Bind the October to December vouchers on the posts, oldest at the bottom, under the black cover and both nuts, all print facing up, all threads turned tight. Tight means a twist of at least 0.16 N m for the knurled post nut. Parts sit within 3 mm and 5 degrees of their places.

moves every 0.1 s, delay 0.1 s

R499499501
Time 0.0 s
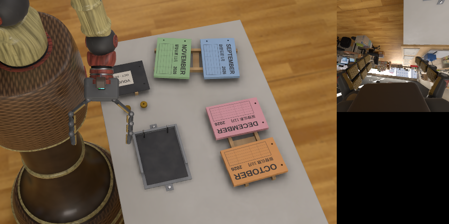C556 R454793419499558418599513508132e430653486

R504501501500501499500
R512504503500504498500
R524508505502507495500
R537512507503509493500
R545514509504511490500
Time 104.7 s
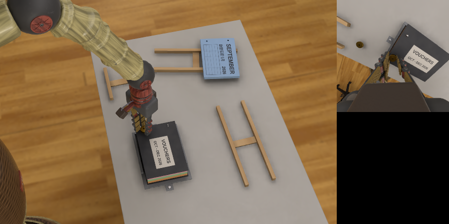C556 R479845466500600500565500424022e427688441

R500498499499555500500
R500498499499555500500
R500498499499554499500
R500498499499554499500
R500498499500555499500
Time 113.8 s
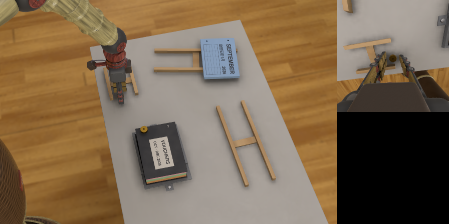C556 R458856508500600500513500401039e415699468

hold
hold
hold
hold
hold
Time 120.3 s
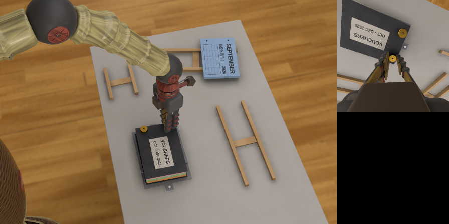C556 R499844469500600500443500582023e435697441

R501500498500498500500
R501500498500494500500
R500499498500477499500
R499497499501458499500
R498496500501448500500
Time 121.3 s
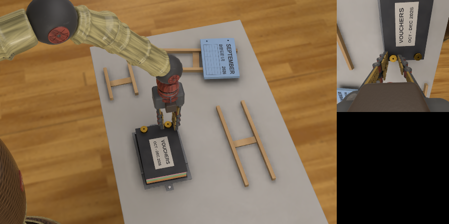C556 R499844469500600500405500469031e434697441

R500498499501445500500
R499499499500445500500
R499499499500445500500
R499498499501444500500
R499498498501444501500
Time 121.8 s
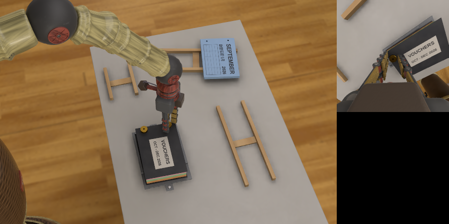C556 R499844469500600500478500402031e434697441

R499498498500445500500
R499498499500445500500
R499498499501444500500
R499498499501444500500
R499498498501445500500
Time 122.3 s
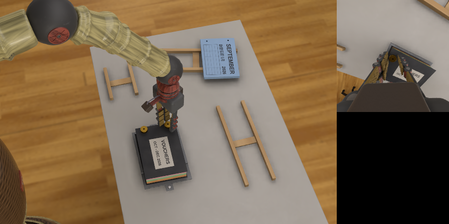C556 R499844469500600500574500433031e434697441

R499498499500445500500
R500498499500445500500
R499499499501444500500
R499499499501444500500
R499498498501445500500
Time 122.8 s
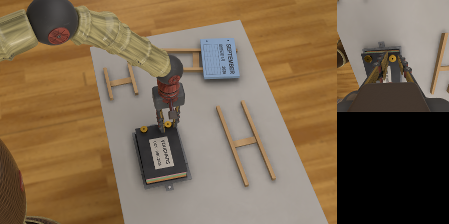C556 R499844469500600500595500530031e434697441

R499497499501445500500
R499498499501445500500
R499499499500444500500
R499498499500444500500
R499498499501449500500
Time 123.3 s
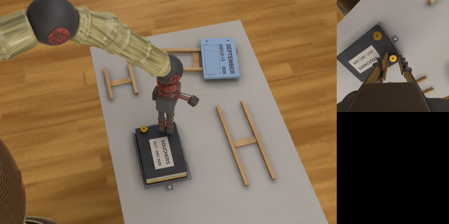C556 R499844469500600499522501598031e434697441

R499498499501468500500
hold
hold
R499498499500500500500
hold
R499498499500500500488
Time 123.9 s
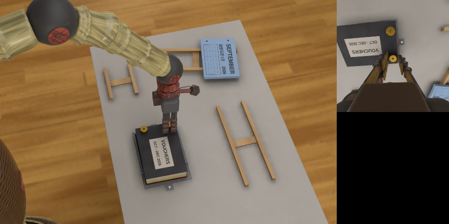C556 R499844469500600500483500599031e434697441

hold
hold
hold
hold
hold
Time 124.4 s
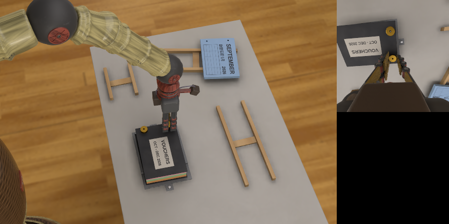C556 R499844469500600500483500599023e434697441

R500498498500504500500
R500498498500523499500
R500498498500544499500
R500498498500554500500
R500498498499555500500
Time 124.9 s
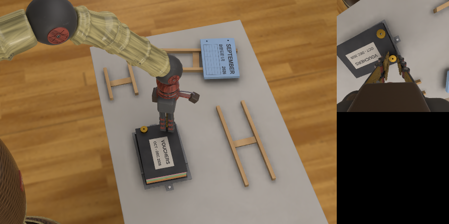C556 R499844469500600500527500596023e434697441

R499498498499556500500
R499498499499556500500
R499498499499555500500
R499498499499555500500
R499498499499556500500
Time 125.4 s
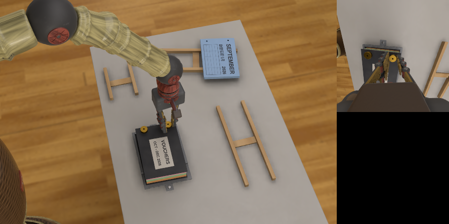C556 R499844469500600500597500525023e434697441

R499498499500556500500
R499498499500556500500
R500498499500556500500
R500498499499555500500
R500498499499555500500
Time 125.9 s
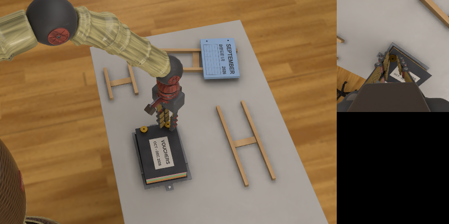C556 R499844469500600500570500429023e434697441

R500498499500556499500
R500498499500556499500
R500498499499555499500
R500498499499555499500
R500498499499556499500
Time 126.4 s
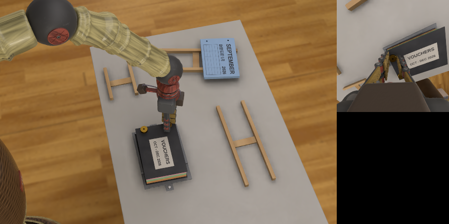C556 R499844469500600500474500403023e434697441

R500498499500556500500
R500498499500555500500
R500498499499555499500
R500498499499556499500
R500498499499556500500
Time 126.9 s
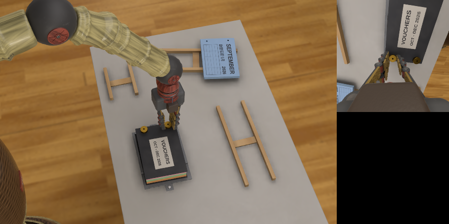C556 R499844469500600500403500474023e434697441

R500498498500556500500
R500498498500555499500
R500498498499555499500
R500498498499552500500
R500498498499533500500
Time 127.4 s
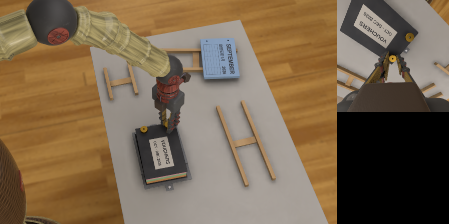C556 R499844469500600500429500570023e434697441

R500498498500512499500
Re507502504
hold
hold
R500498498500498500510
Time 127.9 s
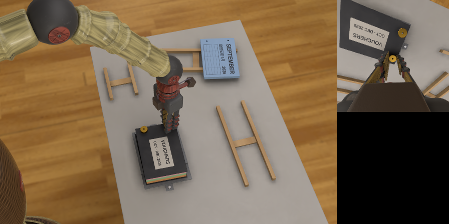C556 R499844469500600500444500583023e435697441

R500498498500498500508
R500498498500498500500
R500498498500494499500
R500498498500476499500
R499498499500458500500
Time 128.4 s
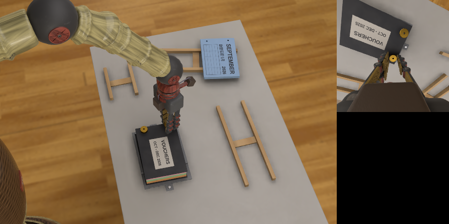C556 R499844469500600500437500578029e435697441

R498499499500448500500
R498499499501445500500
R499498499501444500500
R500497499500444500500
R499498499500445500500
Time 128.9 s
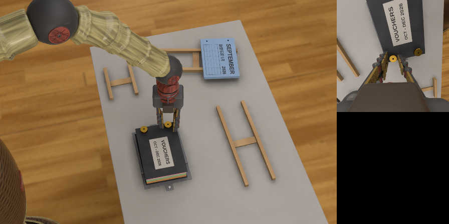C556 R499844469500600500401500490031e435697441

R499499499501445501500
R499499498501444501500
R499498498501444500500
R499497499501445500500
R499498499500445500500
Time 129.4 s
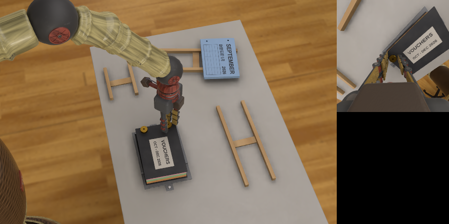C556 R499844469500600500459500409031e435697441

R499499499500444500500
R499499499501444500500
R500498499501445500500
R499498498501445500500
R499498499501444500500
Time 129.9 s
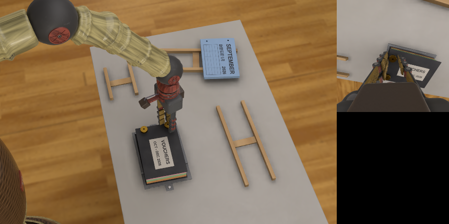C556 R499844469500600500558500419031e435697441

R499498499500444500500
R499498499500445500500
R499498499501445500500
R499498499501445500500
R499498498501444500500
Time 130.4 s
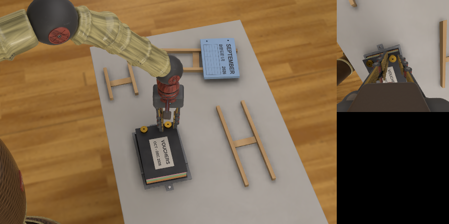C556 R499844469500600500600500509031e435697441

R499498498501444500500
R499498499500445500500
R499498499500445500500
R499499499501444500500
R499499499501444500500
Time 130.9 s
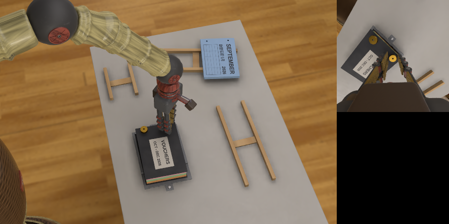C556 R499844469500600499542501591031e434697442

R499498499501448500500
R499498499501468500500
R499498498500489500500
hold
hold
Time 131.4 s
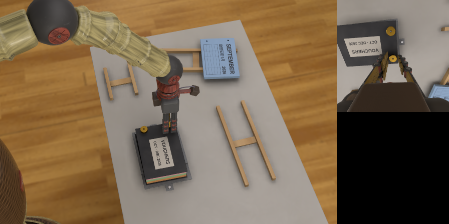C556 R499844469500600500483500598031e434697441

R499498499500500500488
hold
hold
hold
hold
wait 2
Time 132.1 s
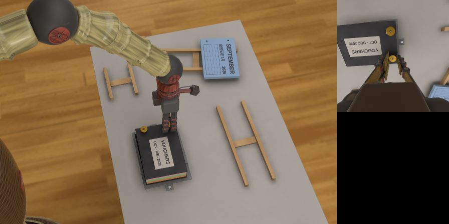C556 R499844469500600499483500598023e434697441

hold
R499498499500504500495
R499498499500523500500
R499498499500544500500
R499498499500554500500
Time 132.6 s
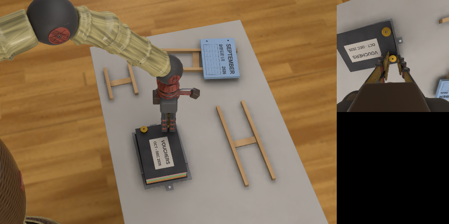C556 R499844469500600500506500600023e434697441

R499498499499556500500
R499498499499556500500
R499498499499555500500
R499498499499555500500
R499498499499556500500
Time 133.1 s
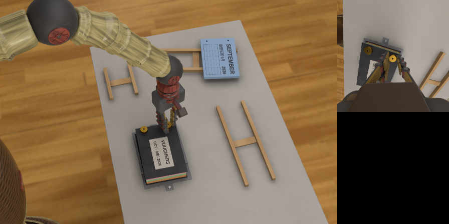C556 R499844469500600500589500545023e434697441

R499498499500556500500
R499498499500556500500
R499498499500555500500
R500498499500555500500
R500498499499556500500
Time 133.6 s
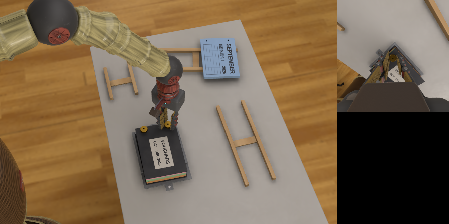C556 R499844469500600500584500445023e434697441

R500498499499556500500
R500498499499556499500
R500498499500556499500
R500498499500555499500
R500498499499555499500
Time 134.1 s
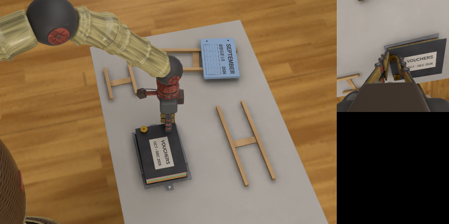C556 R499844469500600500494500400023e434697441

R500498499499556500500
R500498499500556500500
R500498499500556499500
R500498499499556499500
R500498499499555500500
